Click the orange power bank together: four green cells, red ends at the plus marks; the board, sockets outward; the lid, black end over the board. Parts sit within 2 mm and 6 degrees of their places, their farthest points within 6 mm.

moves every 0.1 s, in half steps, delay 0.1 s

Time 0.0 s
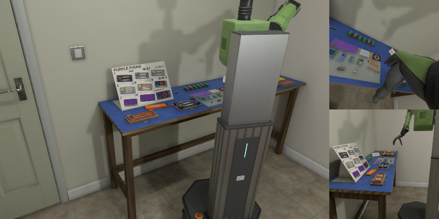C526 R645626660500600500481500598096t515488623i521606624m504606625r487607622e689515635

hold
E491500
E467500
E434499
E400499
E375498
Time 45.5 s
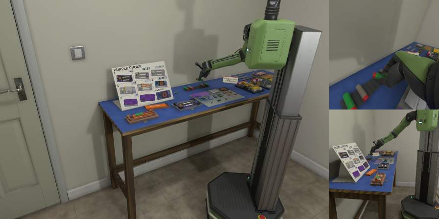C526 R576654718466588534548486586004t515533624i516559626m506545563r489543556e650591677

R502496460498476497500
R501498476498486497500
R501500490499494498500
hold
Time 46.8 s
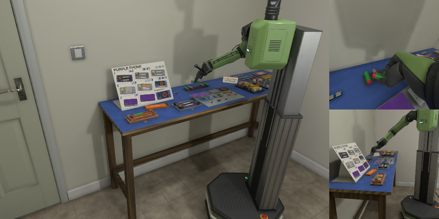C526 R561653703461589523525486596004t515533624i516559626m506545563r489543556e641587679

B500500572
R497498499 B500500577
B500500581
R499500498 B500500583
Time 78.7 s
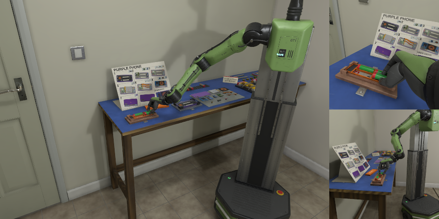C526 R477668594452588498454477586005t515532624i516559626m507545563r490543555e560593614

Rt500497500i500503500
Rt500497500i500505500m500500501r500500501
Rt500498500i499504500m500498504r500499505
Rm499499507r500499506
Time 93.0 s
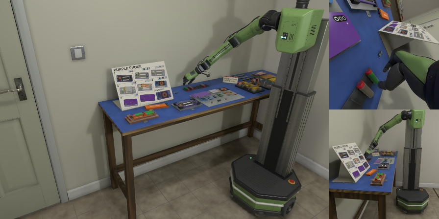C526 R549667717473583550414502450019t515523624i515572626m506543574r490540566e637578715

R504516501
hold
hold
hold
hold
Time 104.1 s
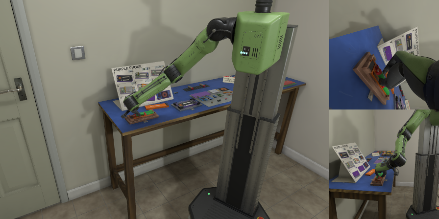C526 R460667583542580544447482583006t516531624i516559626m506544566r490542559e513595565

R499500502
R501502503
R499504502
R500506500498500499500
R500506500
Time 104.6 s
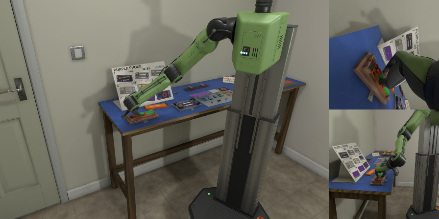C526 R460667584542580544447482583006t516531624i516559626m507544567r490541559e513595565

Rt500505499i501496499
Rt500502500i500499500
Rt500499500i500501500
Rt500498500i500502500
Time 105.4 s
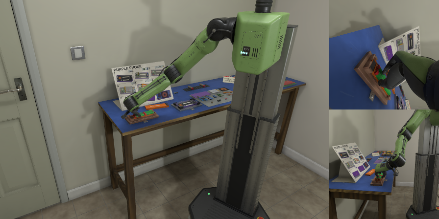C526 R460668584542580543447483583011t516527624i515562626m507544567r490541559e513596565

Rt499505500i501493499m500500507r500499507
R504496495t500505500i501493500
R508492493502500501500t500505500r500500504
R510490493t500504500i501494500
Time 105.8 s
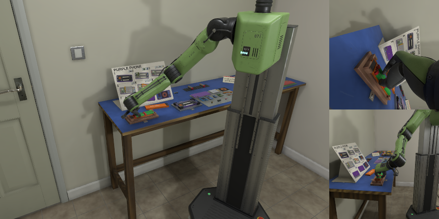C526 R460668584542580544447482583005t515531624i516560626m507544573r490540565e513596565

R507492494502500501500t500504500i501494500
Rt500504500i501494499
Rt500504500
Rt500504500
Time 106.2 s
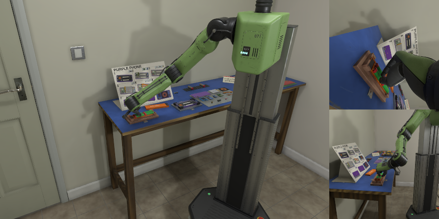C526 R461666582541579545447481583000t515536624i517553626m507544574r490540566e514596566

Rt500505500i500499500
Rt500505500
Rt500503499i500497499
Rt500505498i501494498m500500498r500500498
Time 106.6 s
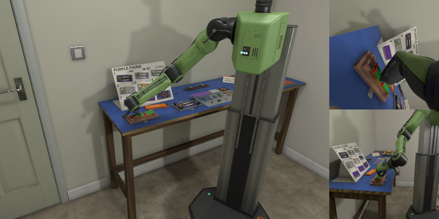C526 R461666583542579545447481583000t515540625i517552626m507544574r490540566e514596566

R500502500t500505498m500500497r500500497
R501504503m500500497r500500497
R499510502498500499500m500500497r500500497
R499514502496500498500m500500497r500501498
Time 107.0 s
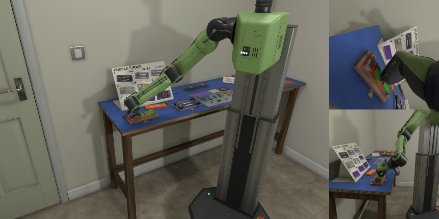C526 R461667583542579544447481583000t515540624i517551625m507544571r490540563e514596566

R497516501496500498500r500501498
R497522501496500498500
R497526501495500497500m500500499
R497528501
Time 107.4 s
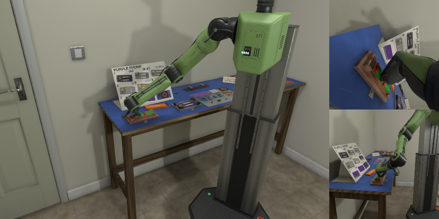C526 R461667583543580543448483584000t515540624i517551625m507544569r490541561e513596564

Ri501495499
hold
Rt500504499i501496499
hold
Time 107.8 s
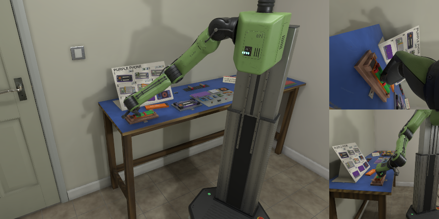C526 R461667583543579543448483584000t515540625i517551626m507544568r490541561e513596563

hold
R497528501
R497530501
Rt501504498
R499530502
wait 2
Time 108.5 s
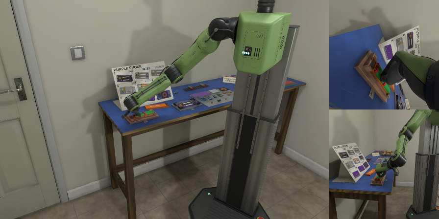C526 R461667583543580543448483584000t515540624i517551626m507544568r490541561e513596563

R497520501
R497506501501498498500
R497484501505498498500
R498460499510498498500t500504499
R501444498512498499500t500500499i500502500m500500501r500500501
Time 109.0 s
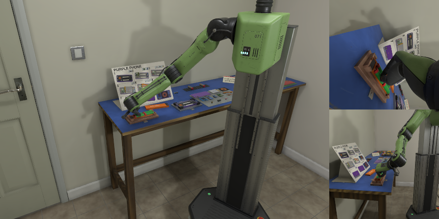C526 R461667583543579544447482583000t515540624i517551626m507544568r490541561e514596565

R504446495509498500500t500492500i499510501m500500504r500499503
R504468497507500499500t500487500i498517501m500500506r500499505
R500490500i498519501
R499500502i499512499
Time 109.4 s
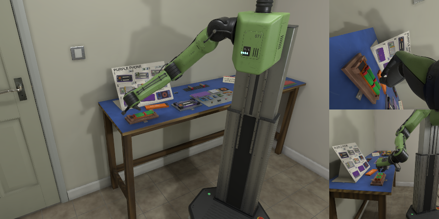C526 R461657583543575550446477581002t515533624i516557627m507544572r490540564e513593569

R500500500500500500500i499504498
hold
hold
B494500497
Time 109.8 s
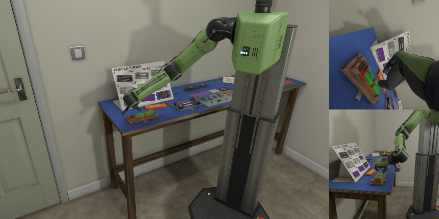C526 R461657583543575550446477581015t515526624i515568625m507544574r490540566e513593569

Rt500501500 B484500493
B472500487
B461501482
B452501477
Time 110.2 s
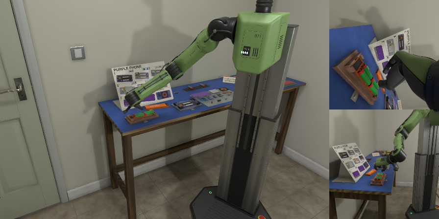C526 R466657592545575549448477582014t515527624i515567625m507544574r490540566e520593580

R504500506 B443501474
B437502472
B432502469
B430502468
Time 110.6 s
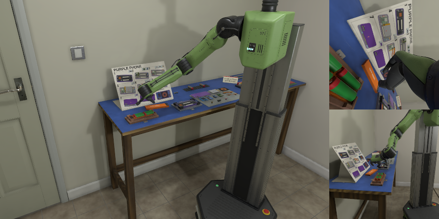C526 R487657622548575545455477586014t515527624i515567625m507544574r490540566e541593607

B430502469
B431502468
B435502471
B441502474
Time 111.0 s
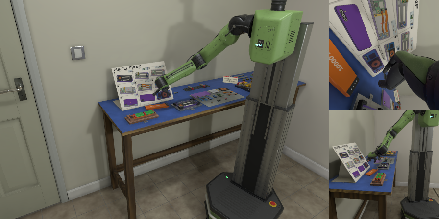C526 R515657655552575541463477590014t515527624i515567625m507544574r490540566e566593634

B448501477
B457501482
R497498495 B467501486
B479500490
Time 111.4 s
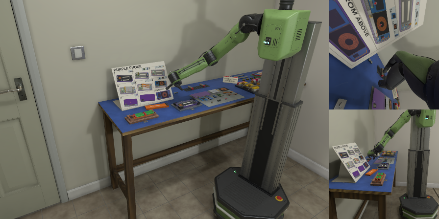C526 R534657675554575537468477592014t515527624i515567625m507544574r490540566e581593648

R497500495 B491500497
R497500495
hold
hold
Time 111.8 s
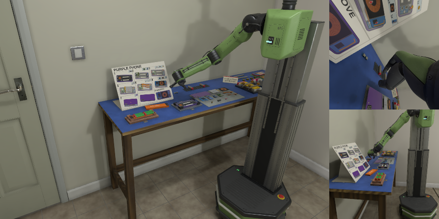C526 R539657680555575537469477592014t515527624i515567625m507544574r490540566e586593653

hold
hold
hold
hold
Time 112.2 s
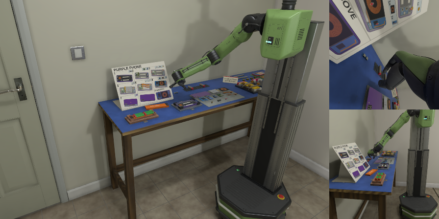C526 R540657680555575537469477592014t515527624i515567625m507544574r490540566e586593653

R496500510503498509500
R494500523505494517500
R492498535508492526500
R489498539509490532500
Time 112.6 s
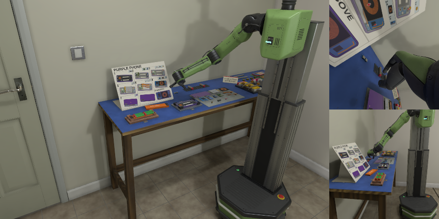C526 R539657683550577539469474591014t515527624i515567625m507544574r490540566e587592655

R488498536506488534500
R488498534504486533500
R490498533502484533500
R495498532501482533500
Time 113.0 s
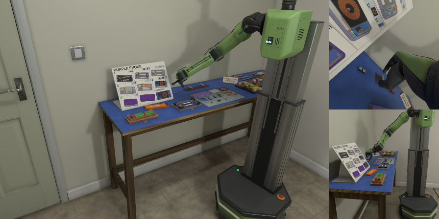C526 R535657691528584546469463587014t515527624i515567625m507544574r490540566e592588663

R495498530497482532500
R497498528493480529500
R500500524491480529500
R503498521487480526500
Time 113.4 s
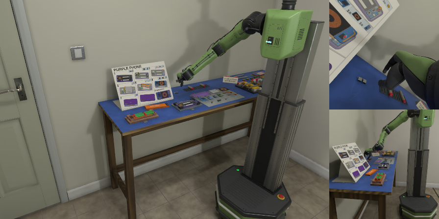C526 R533657698500589546466457584014t515527624i515567625m507544574r490540566e598578675

R507498519484480524500
R509500516480482521500
R514500513477484518500
R517500509475486514500
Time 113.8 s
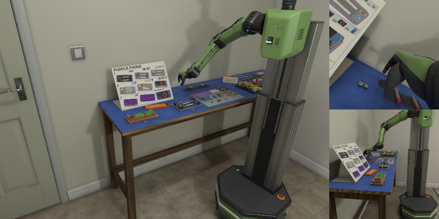C526 R534657701481592535463460584014t515527624i515567625m507544574r490540566e600569681

R519500507476490508500
R518502503481494505500
R510502502489498502500
R504502499
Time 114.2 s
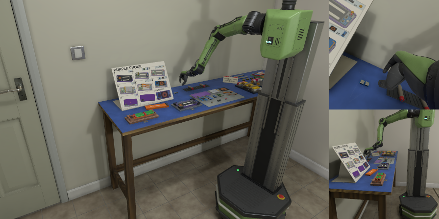C526 R537657701472594518458471586014t515527624i515567625m507544574r490540566e597557684

hold
R502500500500500500500
hold
R500500500
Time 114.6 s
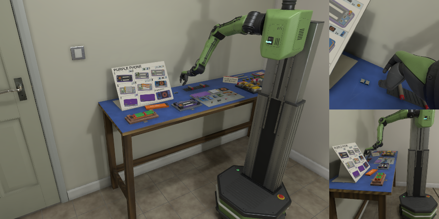C526 R537657701472595517459472587014t515527624i515567625m507544574r490540566e597556685

R498502500498500500500
R486512500492496499500
R472524499486492498500
R462534500482490499500
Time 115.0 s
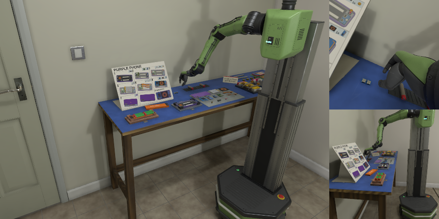C526 R535659701472595513457476587014t515527624i515567625m507544574r490540566e597557684

R460540499478488498500
R464542496478486500500
R472540495482488501500
R483534495488492500500
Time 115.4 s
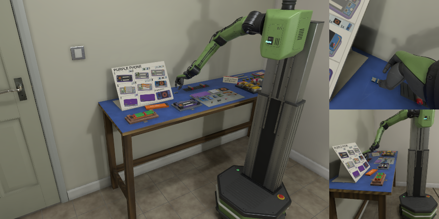C526 R528667700472596496449489585014t515527624i515567625m507544574r490540566e600566682

R489526494494496501500
R495514495
hold
hold
